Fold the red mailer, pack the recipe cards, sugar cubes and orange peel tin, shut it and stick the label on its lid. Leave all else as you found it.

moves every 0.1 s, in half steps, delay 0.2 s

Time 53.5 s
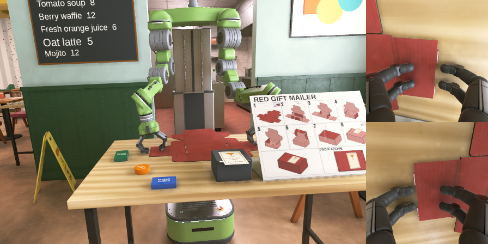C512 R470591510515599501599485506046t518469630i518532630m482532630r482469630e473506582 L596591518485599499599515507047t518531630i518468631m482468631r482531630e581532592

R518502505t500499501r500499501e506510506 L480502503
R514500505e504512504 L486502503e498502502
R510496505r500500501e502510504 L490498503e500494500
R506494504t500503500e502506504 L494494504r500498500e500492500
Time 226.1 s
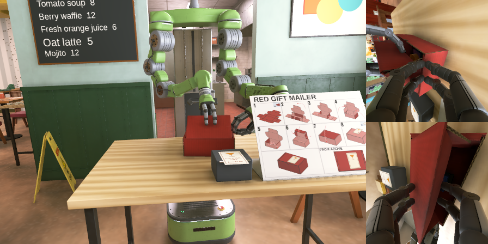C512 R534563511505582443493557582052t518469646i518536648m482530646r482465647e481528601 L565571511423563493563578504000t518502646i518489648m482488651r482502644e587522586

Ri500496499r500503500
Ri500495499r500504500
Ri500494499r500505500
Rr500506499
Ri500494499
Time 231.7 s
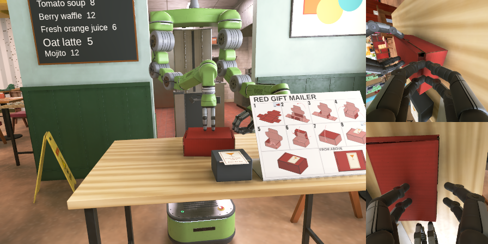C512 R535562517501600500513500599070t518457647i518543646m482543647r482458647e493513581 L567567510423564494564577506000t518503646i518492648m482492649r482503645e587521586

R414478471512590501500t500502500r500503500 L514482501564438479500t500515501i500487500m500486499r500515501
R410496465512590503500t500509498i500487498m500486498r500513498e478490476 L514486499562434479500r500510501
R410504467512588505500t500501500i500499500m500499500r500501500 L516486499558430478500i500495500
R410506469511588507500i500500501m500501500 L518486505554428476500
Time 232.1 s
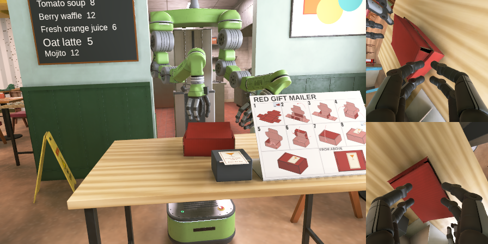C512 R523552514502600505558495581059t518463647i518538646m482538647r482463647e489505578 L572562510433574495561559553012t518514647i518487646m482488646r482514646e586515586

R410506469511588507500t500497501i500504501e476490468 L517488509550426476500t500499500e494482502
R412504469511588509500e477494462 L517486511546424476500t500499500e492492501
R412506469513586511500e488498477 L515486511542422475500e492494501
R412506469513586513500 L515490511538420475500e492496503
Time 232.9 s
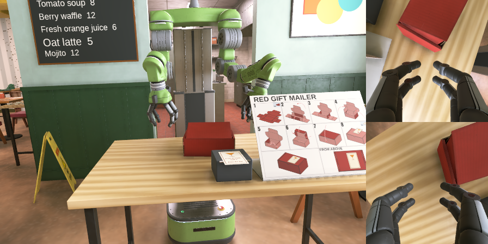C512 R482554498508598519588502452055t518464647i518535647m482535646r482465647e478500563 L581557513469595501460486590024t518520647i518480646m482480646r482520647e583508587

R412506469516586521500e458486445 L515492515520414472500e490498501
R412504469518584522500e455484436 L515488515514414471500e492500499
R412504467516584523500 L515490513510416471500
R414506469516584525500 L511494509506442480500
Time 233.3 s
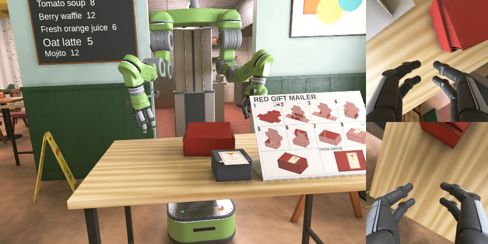C512 R462556491511596527539521410055t518464647i518535647m482535646r482465647e469495551 L585555516488599504411487544024t518520647i518479646m482480646r482520647e581508588

R416504467516580525500
R445502480511554517500 L502500504500496498500
R481498492501520508500
hold
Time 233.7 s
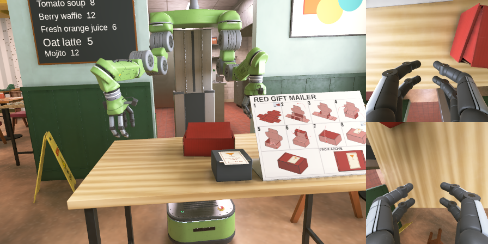C512 R443558484514593534475536410055t518465647i518535647m482536646r482465647e457486536 L587554518500600507400500503024t518520647i518479646m482480646r482520647e579506589

R504498502
hold
hold
R502498502
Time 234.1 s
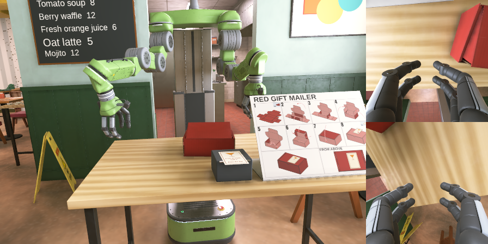C512 R440557483514593533465536413055t518465647i518535647m482536646r482465647e455485534 L587554518500600507400500503024t518520647i518479646m482480646r482520647e579506589

R504498504 L502500500
hold
R504496504
L502500504
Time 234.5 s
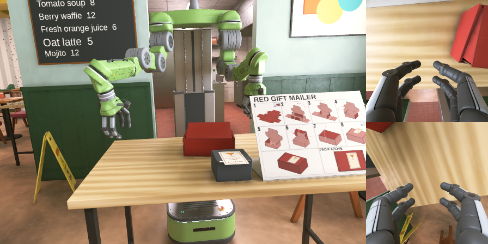C512 R440558483513593533466536413055t518465647i518535647m482536646r482465647e456485535 L587554518500600507400500503024t518520647i518479646m482480646r482520647e579507589

hold
R508498507t500503500i500497500m500497500r500503500 L498502500500500504500t500497500i500503500m500503500r500496500
R533494519494498502500i500495500m500496500r500505500e523526534 L488504495501502516500t500495500i500505500m500505500r500495500
R559490535488496501500t500512498i500483497m500483497r500517497e543550566 L479510490502502528500t500495500r500494500e510508479
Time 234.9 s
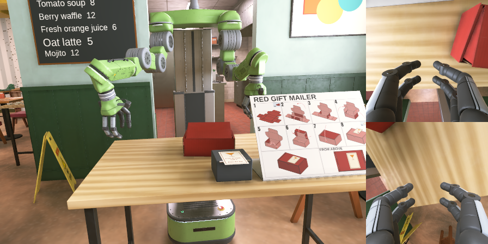C512 R441557483513593533466536413055t518465647i518535647m482536646r482465647e456485535 L588554518500600507400500503024t518520647i518479646m482480646r482520647e579507589

R577486544486496503500t500501500i500499500m500499500r500501500e550554578 L473514486501502534500t500495500i500505500m500505500r500494500
R588484551484496503500t500500501i500502501m500501501r500498501 L469516486501504540500t500495500i500505500m500505500r500494500
R596480554482494503500t500497501i500506501r500494501 L463516483498504546500t500495500i500505500m500505500r500494500
R598484556484494503500t500499500e549530588 L461520483498502548500t500495500i500505500m500505500r500494500
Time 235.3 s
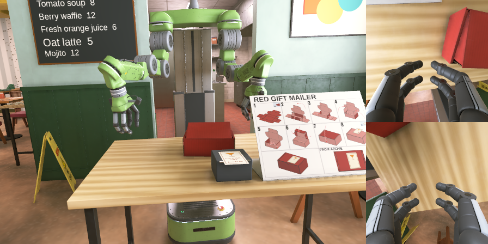C512 R451556489511596526467528410036t518472646i518525645m482525645r482475645e464494548 L582556515483598508402482504014t518514647i518484647m482484646r482514647e581507586

R596482556484492503500 L461520483500502548500t500495500i500505500m500505500r500494500
R596484554484492501500 L461524485500502548500t500495500i500505500m500505500r500495500
R598484554484494501500 L461526487498502546500i500505500m500505500
R598486552484494503500 L464530493497500544500t500498499i500503499m500503499r500496498
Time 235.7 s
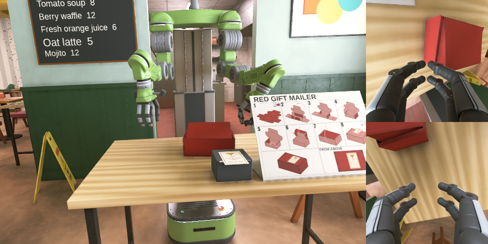C512 R472552500507599511471513405046t518469647i518531646m482531647r482469646e475500569 L573560511450586510414449506002t518508647i518490647m482490647r482508647e585508580

R598488550484494503500 L472526500497500536500t500491496i500514494m500514494r500485493
R603494546484494503500 L486514503498500520500t500493497i500510496m500510496r500489495
R605498540484492505500 Lt500496499i500505498m500506498r500494498
R606500534484492505500 L498500502i500505498m500505498
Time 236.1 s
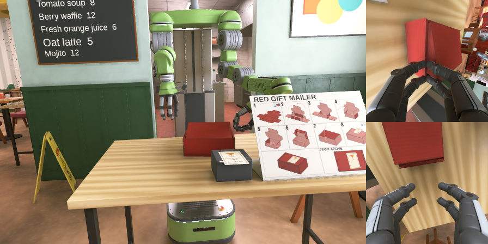C512 R493549510504600497475498403046t518469646i518531646m482531647r482469646e481506586 L565566509426566510434425508000t518505647i518493647m482493647r482505647e588512576

R604504528482494503500 Lt500497498
R606508526482494503500 Lt500496498r500494497
R602514524482494505500
R595530518482494505500
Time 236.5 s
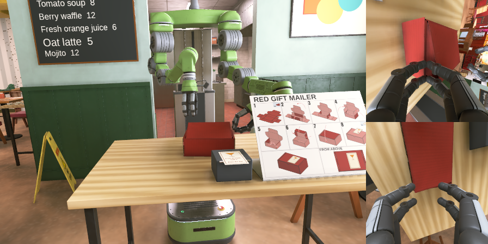C512 R516549517500599484480484403046t518469646i518531646m482531647r482469646e484510593 L564566509424564510436423508000t518505647i518493647m482493647r482505647e589512575

R581546510484494505500 Lt500497498r500495497
R556554502486494503500 Lm500505497
R532548499490494501500 Li500505497
R512526499 Li500504498m500504498
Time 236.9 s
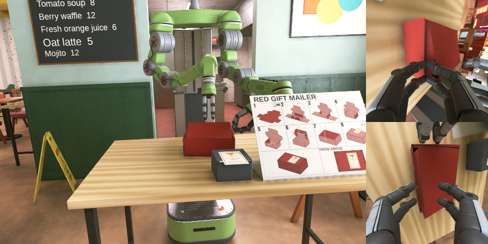C512 R537555520496596471486470406046t518469646i518531646m482531647r482469646e488514593 L564566509424564510436423508000t518505647i518493647m482493647r482505647e589512576

R500508500498500500500 Lr500495498
Re504550494
Re504550494
R498498502
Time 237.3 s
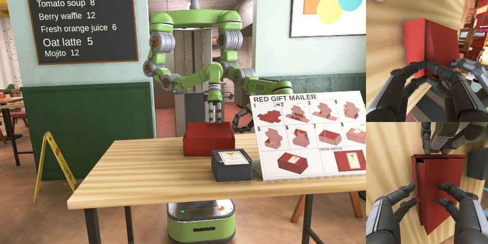C512 R542562520495594466488466407046t518469646i518531646m482531647r482469646e490517593 L564566509424564510436423508000t518505646i518493646m482493646r482505646e589512576

Re506550494 Lm500504498
R496498502 L498498502t500497499r500496498
Re504550494 L496498502
R496498504
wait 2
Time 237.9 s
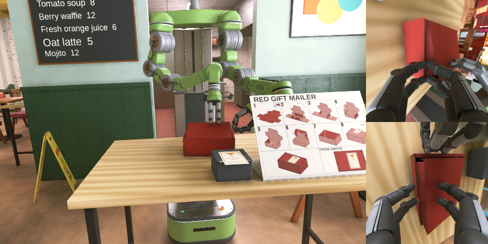C512 R541562520496594466488466407046t518469646i518531646m482531647r482469646e489517593 L564566509424564510436423508000t518506646i518493646m482493646r482505646e588512576

L500510502t500498498
R500500500 L500522502
R498500494 L498522502i500503498
R497502486 L498518502m500503498
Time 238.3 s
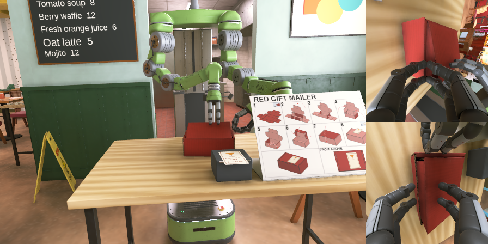C512 R541562520496594466488466407046t518469646i518531646m482531647r482469646e489517594 L564567509424564510436423508000t518506646i518493646m482493646r482505646e589513575

R495502482 L500518502t500497499
R495500482 L498522502m500503499r500494498
R497494488 L496520504r500491498
R499488492 Lt500494497i500507497m500505498r500486495
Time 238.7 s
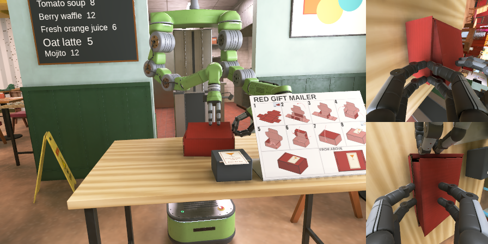C512 R541562518495594466488466407046t518469646i518531646m482531647r482469646e490517592 L564571509424564510437423508000t518506646i518493646m482494645r482508647e589514575

R497480492 L492518503t500493497m500505498r500485495
R497476492 Li500507498r500484495
R497474490t500501500 Lt500492498
R497474488 Lm500503499
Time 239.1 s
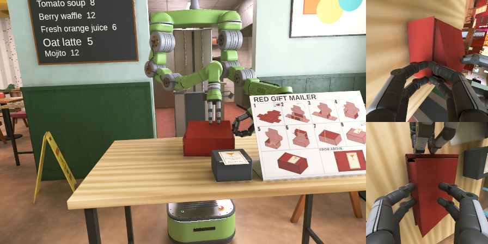C512 R541559515496594466488466407046t518468646i518531646m482531647r482469646e491516591 L565571509423563510437423508000t518507646i518495645m482497644r482511647e589514574

R497474488
R497474488 Li500507497m500503499
R497470490
R496466494
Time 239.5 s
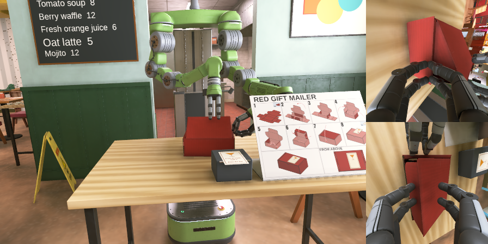C512 R541554513496594466488466407046t518469647i518531646m482531647r482469646e492514589 L565571509423563510437423509000t518507647i518495646m482498644r482511648e589514574

R497464492
R497464490t500497500i500503500m500503500r500497500
R500460504496500500500t500496500i500504500m500504500r500496500
R500458522492500501500t500497500i500503500m500503500r500498500
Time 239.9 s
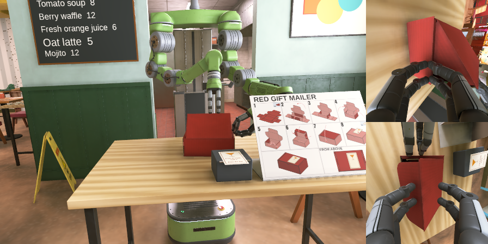C512 R540546512496594466488466407046t518469647i518531646m482531647r482469646e493511587 L565571509423563510437423509000t518507647i518495646m482498644r482511648e589514574

R502476546486500503500t500494500i500507500m500507500r500493500
R505498559482500503500t500494500
R503504538488500501500m500505500
R499502510
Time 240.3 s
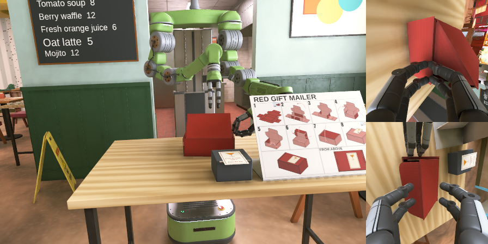C512 R541539515495592461488461409052t518466646i518534646m482534647r482466646e492509591 L565571509423563510437422509000t518507647i518495646m482498644r482511648e589514574

hold
hold
hold
hold
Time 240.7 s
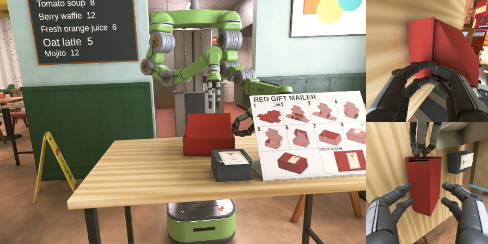C512 R542539522494589455489454412063t518460646i518539646m482539647r482460646e489511595 L565571509423563510437423509000t518507647i518495646m482498644r482511648e589514574

R496502496
R496504494
hold
hold
R498530506484500503500t500498500i500502500m500502500r500498500
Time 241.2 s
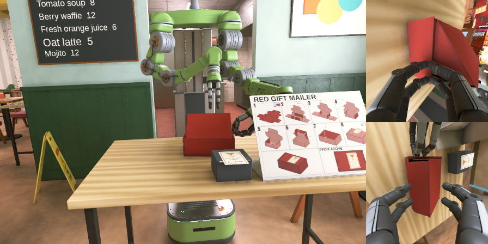C512 R542539521494589455489455412063t518460646i518540646m482539647r482460646e489511595 L565571509423563510437423509000t518507647i518495646m482498644r482511648e589514574

R499560510466500503500t500493500i500507500m500507500r500493500
R498568504461500505500t500492500i500509500m500509500r500491500
R496564494466500503500i500507500r500493500
R495554488476498502500t500497500
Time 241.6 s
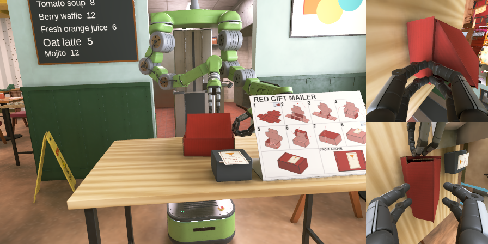C512 R542547523492581441490441420071t518456647i518543646m482543647r482457646e485516599 L565571509423563510437423509000t518507647i518495646m482498644r482511648e589514574

R495538486488498501500t500504500i500496500m500497500r500504500
R497522488t500506500i500495500m500495500r500505500
R497510492i500495500r500505500
R496502494t500501500i500496500m500497500r500503500
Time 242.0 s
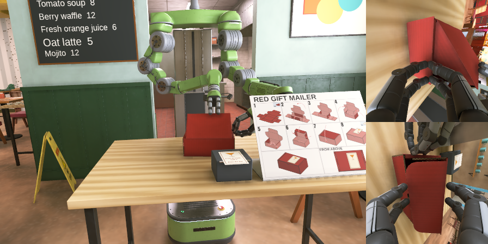C512 R541557520491571430491430430076t518454647i518546646m482547647r482454646e481522602 L565571509423563510437423509000t518507647i518495646m482498644r482511648e589514574

R496500494t500509499i500485499m500486499r500514499
Rt500517498i500474496m500475496r500525496
R498500494t500520497i500472495m500473495r500527495
Rt500514498i500478497m500479497r500519497
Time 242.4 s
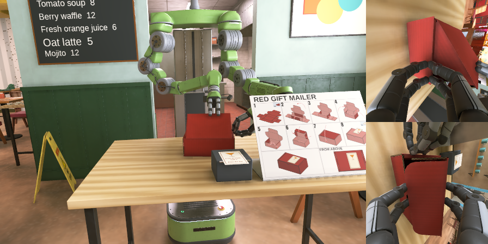C512 R541557519491571430491429430070t518457646i518543646m482543647r482458646e481522602 L565571509423563510437423509000t518507647i518495646m482498644r482511648e589514574

R498502498t500509499i500484499m500485499r500510499
Rt500503501i500491500m500492500r500493502
Rt500501501i500494500m500495500r500490502
R498502498t500499501i500498500m500498500r500490501e506512496
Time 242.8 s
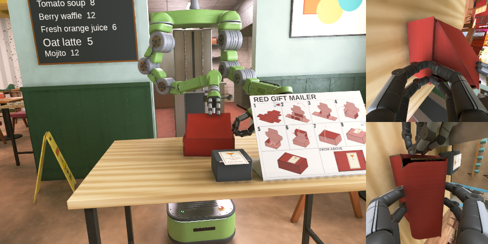C512 R541557519491570429491429430065t518460646i518541646m482541647r482468645e481522602 L565571509423563510437423509000t518507647i518495646m482498644r482511648e589514574

R498496502510500499500i500499500m500501500
R500488506520500498500t500501500i500501500m500502500r500498500
R499484508530500496500t500503500i500498500m500499500r500503500
R500484506539502495500t500507499i500492499m500492499r500509499e528482476
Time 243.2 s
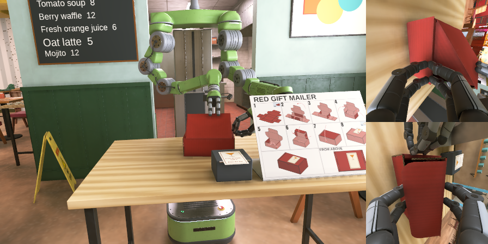C512 R541556520492574433491433427070t518456647i518542647m482543647r482458647e481523602 L565571509423563510437423509000t518507647i518495646m482498644r482511648e589514574

R498484504545502493500t500508499i500488499m500489499r500511499
R498482500547500494500t500506499i500490499m500491499r500507499
R498482500547500494500t500507500i500490500m500491500
R498484498549500494500t500505500i500492500m500493500r500499501e534466447
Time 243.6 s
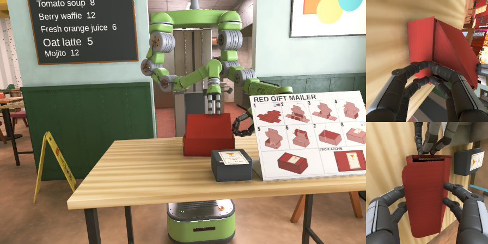C512 R541553522495590457489457411067t518459646i518542646m482542646r482466646e487518597 L565571509423563510437423509000t518507647i518495646m482498644r482511648e589514574

R498486496547500494500t500503500i500494500m500495500r500497501e533472440
R498488494544500495500t500502500i500496500m500497500r500496501
R497490492542502495500t500502500i500497500m500498500
R497490492541502495500t500502500i500498500m500499500r500498500
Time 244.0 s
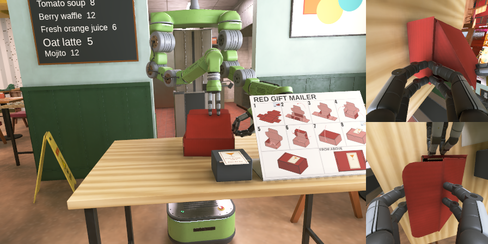C512 R542550523499599490488490401066t518459646i518541647m482541647r482464647e494511586 L565571509423563510437423509000t518507647i518495646m482498644r482511648e589514574

R497492492537500495500t500502500r500498500
R496496494531500494500m500499500
R496498496518500497500i500498500
Rt500501500r500499500
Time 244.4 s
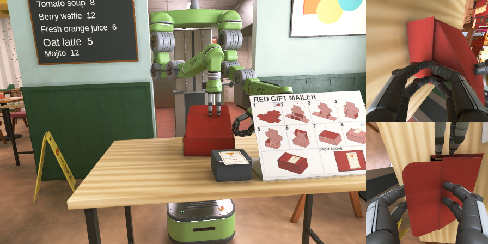C512 R542547522502598518488518402068t518458646i518542647m482541647r482462647e498499575 L565571509423563510437423509000t518507647i518495646m482498644r482511648e589514574

Rm500499500
Ri500499500
R498504500498500500500m500500499r500499500
R498506502486500501500t500499500i500501500m500502500r500497500
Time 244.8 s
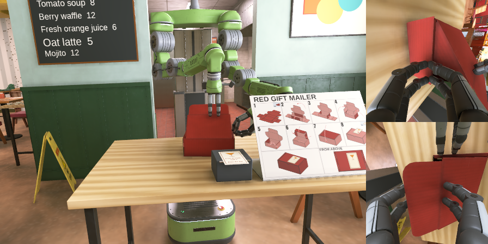C512 R541547522503597523488523403068t518458647i518542647m482541647r482461647e499496572 L565571509423563510437423509000t518507647i518495646m482498644r482511648e589514574

R500508504470500504500t500497500i500504500m500505500r500494500
R499510508461502505500t500495500i500506500m500507500r500492500
R497508510463500505500i500506500m500505500
R497496508478500502500e492538529 Le495508508
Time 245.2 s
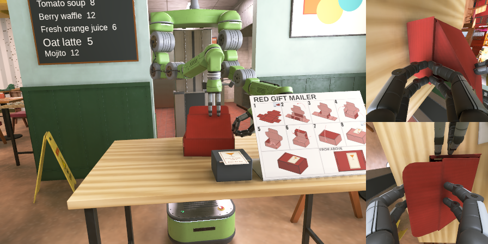C512 R542548522501600507488507401072t518456647i518543647m482544647r482457647e497501577 L565571509423563510437422509000t518507647i518495646m482498644r482511648e589514574

R500482504e500516506
R500466500e504492496
R498456498e507480492
R498472498
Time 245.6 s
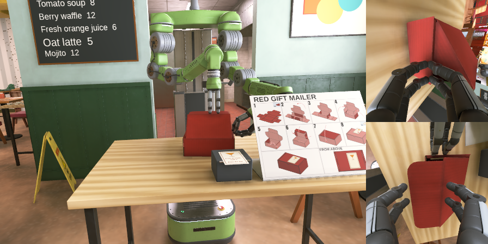C512 R542546524499600493487493401079t518452647i518548647m482547647r482452647e495509584 L565571509423563510437423509000t518507647i518495646m482498644r482511648e590514574

R496492498500500500500
hold
hold
R494516471506500498500t500504500i500498500m500497500r500502500
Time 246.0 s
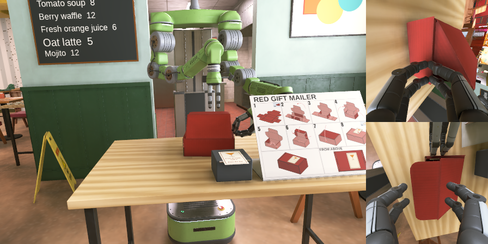C512 R542541524499600493487493401080t518452647i518548647m482548647r482452647e496506583 L565571509423563510437423509000t518507647i518495646m482498644r482511648e590513574

R492532449512500499500t500509500i500492500m500492500r500508500
R493540457514500499500t500512500i500488500m500488500r500511500
R496540478512500497500t500505500i500489500m500495500r500510500
R496530494t500504500i500495500m500495500r500505500
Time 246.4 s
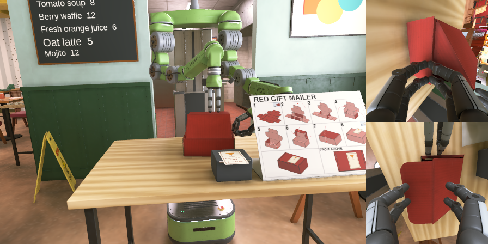C512 R541545518499600499487499401069t518458647i518544647m482543647r482457647e497506578 L565571509423563510437423509000t518507647i518495646m482498644r482511648e590513574

R496520498t500503500i500497500m500496500r500504500
R498514500488500501500t500510499i500487498m500485498r500513498
R498510500478500504500t500517496i500476494m500475494r500524494
R496508498476500504500t500498500i500501500m500502500r500499500
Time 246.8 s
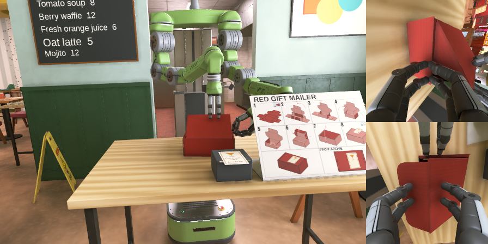C512 R541551516500600502487502401055t518465647i518536647m482536647r482464647e498508575 L565571509423563510437423509000t518507647i518495646m482498644r482511648e590513574

R496510496476500502500m500510502
R497514492480500502500t500490502r500485503
R497516488484500501500r500490501
R495518486488500501500
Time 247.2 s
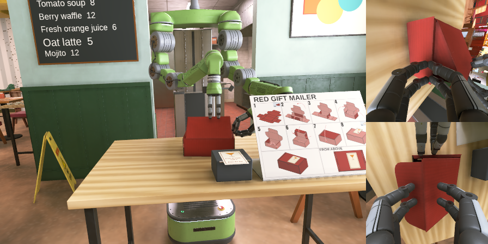C512 R541553516498599484487484402049t518467646i518531646m482532646r482468646e496515581 L565571509423563510437423509000t518507647i518495646m482498644r482511648e590513573

R495520488490500501500
R497520492488500501500i500498500m500498500r500499500
R496520494488500501500t500508499i500492499m500492499r500508499
Rt500509499i500491499m500490499r500510499
